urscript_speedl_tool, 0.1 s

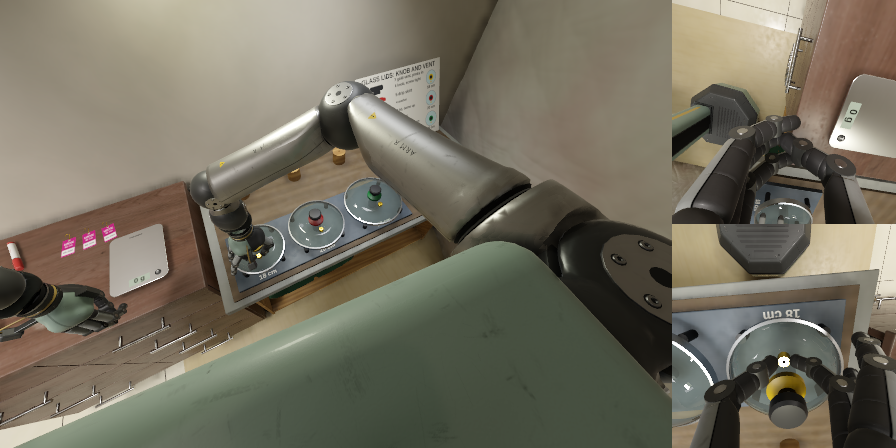R -240 644 272, -2 100 0, -89 -2 -45, 11, tips 0 -15 144, 23 81 144, 0 14 146, -23 78 145. L -543 583 89, 0 100 0, -56 0 83, 0, tips 0 4 140, 23 8 141, 0 -6 147, -23 8 141. Base. Camera 738, 0 86 51, 100 0 0

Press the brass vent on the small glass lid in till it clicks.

speedl(in_tool([0.000, 0.000, 0.000, 0.00, 0.00, 0.00]), a=5) # right
rq_move(230) # right
set_thumb([0.000, 0.000, 0.000]) # right
set_index([0.000, 0.000, 0.000]) # right
set_middle([0.000, 0.000, 0.000]) # right
set_ring([0.000, 0.000, 0.000]) # right
speedl(in_tool([0.000, 0.000, 0.000, 0.00, 0.00, 0.00]), a=5) # left
rq_move(255) # left
set_thumb([0.000, 0.063, 0.030]) # left
set_index([0.000, -0.036, 0.019]) # left
set_middle([0.000, -0.038, 0.021]) # left
set_ring([0.000, -0.036, 0.019]) # left
set_base([0.000, 0.000, 0.00])
